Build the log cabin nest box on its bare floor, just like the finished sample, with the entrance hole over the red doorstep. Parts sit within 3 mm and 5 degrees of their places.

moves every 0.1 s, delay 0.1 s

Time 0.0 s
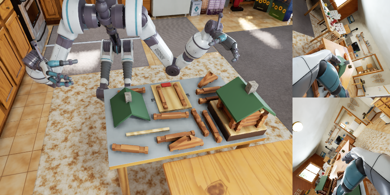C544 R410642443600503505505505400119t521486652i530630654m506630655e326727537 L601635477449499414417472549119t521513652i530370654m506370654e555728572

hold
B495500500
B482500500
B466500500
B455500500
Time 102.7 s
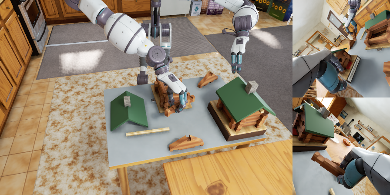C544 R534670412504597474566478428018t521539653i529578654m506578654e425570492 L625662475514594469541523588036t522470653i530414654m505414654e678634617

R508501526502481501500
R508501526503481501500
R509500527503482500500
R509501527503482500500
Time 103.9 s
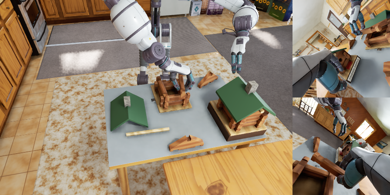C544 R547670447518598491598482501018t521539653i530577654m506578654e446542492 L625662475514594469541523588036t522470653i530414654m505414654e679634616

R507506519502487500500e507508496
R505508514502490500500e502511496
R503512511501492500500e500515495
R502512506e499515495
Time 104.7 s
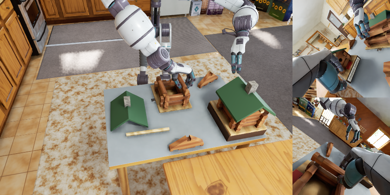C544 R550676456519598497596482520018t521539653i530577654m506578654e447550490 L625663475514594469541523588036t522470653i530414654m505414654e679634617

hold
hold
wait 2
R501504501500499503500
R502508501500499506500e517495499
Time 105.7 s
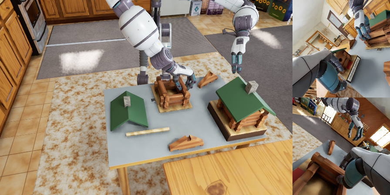C544 R551680457513599498597488521018t521539653i530578654m506578654e451550489 L626663475514594469541523588036t522470653i530414654m505414654e679634617

R500506500e497509498
R500504500e496506499
R500502500e497505499
hold
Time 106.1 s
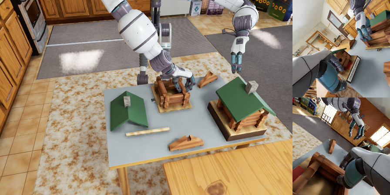C544 R551683456513599497597488521018t521539653i530577654m506578654e449554488 L625662475514594469541523588036t522470653i530414654m505414654e678634617

Rt505531488i499480493
hold
Rt504524492i500485495m500493498
R501503500t501508498i500495499m500497499
Rt500499500i501500500m500501500e499505499
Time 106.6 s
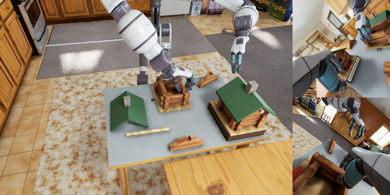C544 R551683456513599497597488521018t521539653i530578654m506578654e449554488 L625662475514594469541523588036t522470653i530414654m505414654e679634617

Ri500501500
R500502500i500501500m500501500e496506499
R500500501t500500499i500501500m500501500e495503500
R500496500t500498500i500503500m500503500e494500501
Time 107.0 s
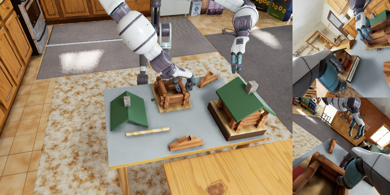C544 R551684457513599498597488521022t521537653i530580654m506580654e447556488 L625663475514594469541523588036t522470653i530414654m505414654e678634617

R500491499t500492500i500508500m500508500e496498501
R500489500t501492500m500507500e494496502
R500478496500502499500t501495500i500504500m500504500e488492504
R499473490501506499500e486490505
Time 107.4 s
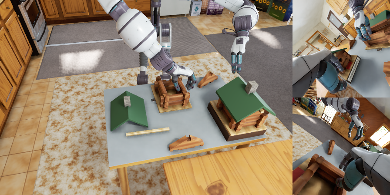C544 R551679456513599497597488521036t521530653i530587654m506587654e445555489 L625662475514594469541523588036t522470653i530414654m505414654e678634617

R498480480502511498500i500499500e489493504
R498491473502515496500
R498499470502518496500
R497502469502519496500
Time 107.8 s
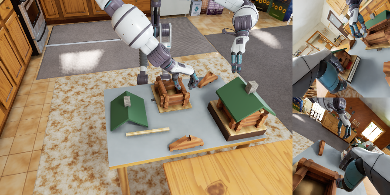C544 R550672447516599497599484502036t521530653i530586654m506587654e440553490 L625662475514594469541523588036t522470653i530414654m505414654e678634617

R498501469502518496500
R498501469502518496500
R498502469501518496500
R497503470501518496500
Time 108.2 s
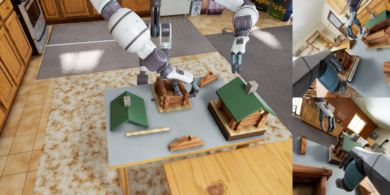C544 R549672433521598496594479474036t521530653i530586654m506587654e438557490 L625662475514594469541523588036t522470653i530414654m505414654e678634617

R497502470502519496500
R498501469502519496500
R498502469501518496500
R499502470501518496500
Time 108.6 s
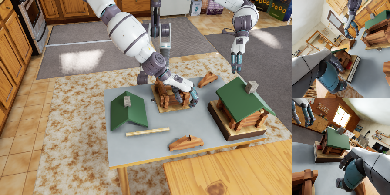C544 R548673419525597493582475449036t521530653i530586654m506587654e438561489 L625662475514594469541523588036t522470653i530414654m505414654e678634617

R498502470501519496500
R498502470501519496500
R498503470501518497500
R499502470502518497500
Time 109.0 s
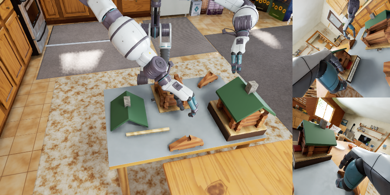C544 R547674404528595488561473426036t521530653i530586654m506587654e441566487 L625662475514594469541523588036t522470653i530414654m505414654e678634617

R499501470502519496500
R499502470501519496500e508514497
R498502471501518497500e506519497
R498502472501517497500e505523497
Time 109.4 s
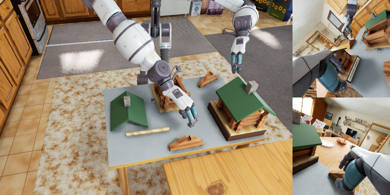C544 R546674393530594484539473412036t521530653i530586654m506587654e445569486 L626662475514594469541523588036t522470653i530414654m505414654e679634617

R499502474501516497500e505525497
R499505478501514498500e503527498
R500505482501512498500e501528499
R500506485500509498500e501527500
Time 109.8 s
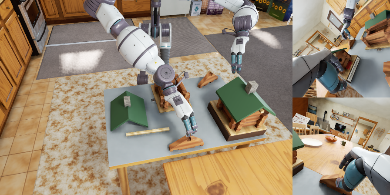C544 R545675382530593480518474405036t521530653i530586654m506587654e447578485 L625662475514594469541523588036t522470653i530414654m505414654e678634617

R500510491500505499500e501524500
R500509496500503500500e499519501
R500507499e498512501
R500501499499500500500e498504501
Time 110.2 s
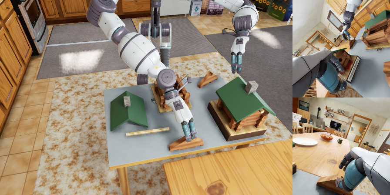C544 R545679378530593479510475404036t521530653i530586654m506587654e448587485 L625662475514594469541523588036t522470653i530414654m505414654e678634617

R500501501e499502500
Re499500500
hold
hold
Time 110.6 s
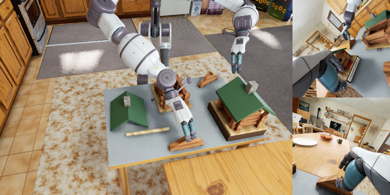C544 R545679379530593478510474404036t521530653i530586654m506587654e447588485 L625662475514594469541523588036t522470653i530414654m505414654e678634617

R500506499
R501513500499500499500
R501519501
R500521500e504516501
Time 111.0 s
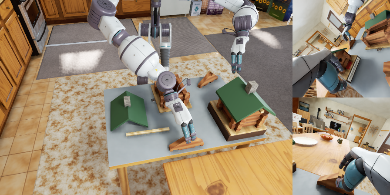C544 R545682378530593478510473404036t521530653i530586654m506587654e447591485 L625662475514594469541523588036t522470653i530414654m505414654e679634617

R500521499
R500517500
R500514501
R499507499
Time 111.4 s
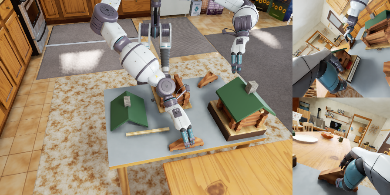C544 R545691378530593478510473404036t521530653i530586654m506587654e449598486 L626662475514594469541523588036t522470653i530414654m505414654e678634617

R499504500
hold
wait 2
Rt500502500i500498500m500498500
R500501500t500505500i500494500m500494500
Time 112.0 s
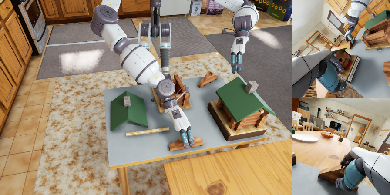C544 R545692378531593477510473404036t521530653i530586654m506587654e449600486 L625662475514594469541523588036t522470653i530414654m505414654e678634617

Rt500509500i500491500m500491500
Rt500507501i500494501m500493501
Rt501507499i500495499m500499500
R500499500t502519494i499488496m500495498
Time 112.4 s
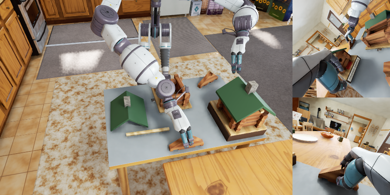C544 R545693378531593477510473404023t521536653i530579655m506580654e449600486 L625662475514594469541523588036t522470653i530414654m505414654e678634617

R500495500t504532487i499479491m500491495
R500487500t504533486i499478491m500489495
R500477505t504534486i500477491m500488495e493479498
R499469512
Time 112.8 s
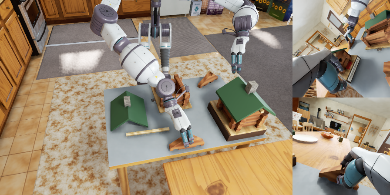C544 R545690378531592477510473404018t522539652i529577654m506579653e448599486 L625662475514594469541523588036t522470653i530414654m505414654e678634617

R497466524501500500500
R495468535502500501500e471472504
R495474543e470475506
R495480548e470480507
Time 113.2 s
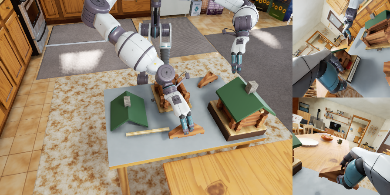C544 R544676388530593478510474404018t522539652i531577654m506578653e439587487 L625662475514594469541523588036t522470653i530414654m505414654e678634617

R495486550502499500500e472484508
R495488550e474487508
R495488550502500501500e477488508
R494491552503500501500e479490508
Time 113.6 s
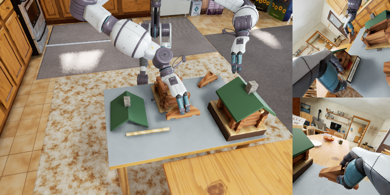C544 R542668409530593478510474404018t522539652i531577654m506578653e426581490 L625662475514594468541523588036t522470653i530414654m505414654e678634617

R495489550502499501500e481489508
R495492548502499501500e484491507
R496493543e487493506
R497495537502500501500e489495505
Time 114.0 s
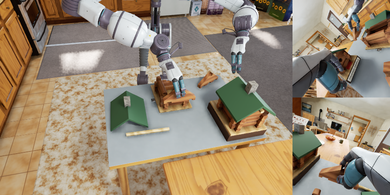C544 R540664433529594480511476403018t522539652i531577654m506578653e415577495 L625662475514594469541523588036t522470653i530414654m505414654e678634617

R497500530e493499503
R498505523e495503502
R499508513e497505501
R500507504501499500500e500503500
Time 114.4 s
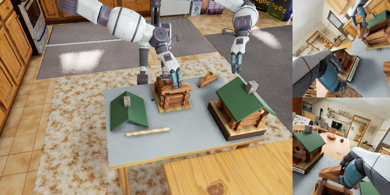C544 R539664445529594481511477403018t522539652i531577654m506578653e413578496 L625662475514594469541523588036t522470653i530414654m505414654e678634617

R500506501
R500502500501500500500
hold
hold
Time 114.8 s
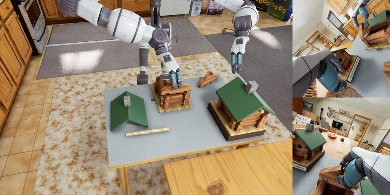C544 R539666446529594482511479403018t522539652i531577654m506578653e413578496 L625662475514594469541523588036t522470653i530414654m505414654e678634617

hold
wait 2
R501501497505500501500
R501502495510500502500
R501502494512500502500
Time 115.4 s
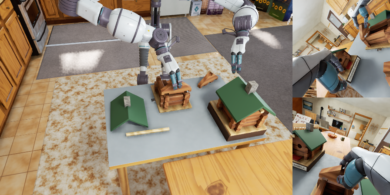C544 R539666446528595486511482402018t522539652i531577654m506578653e414577495 L625662475514594469541523588036t522470653i530414654m505414654e678634617

R501504494513500502500e510482497
R501505493515500503500e516479495
R501505492516500503500e517482495
R501504495511500502500e510491497
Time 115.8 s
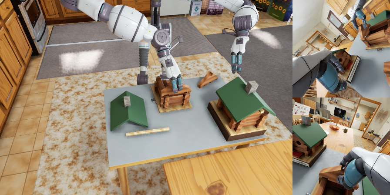C544 R539668444525597505511502401018t522539652i531577654m506578653e419570494 L625662475514594469541523588036t522470653i530414654m505414654e679634617

R500502497e504498499
R499504500e502502499
R500501499499500500500e502502499
R500501500496500499500e496503501
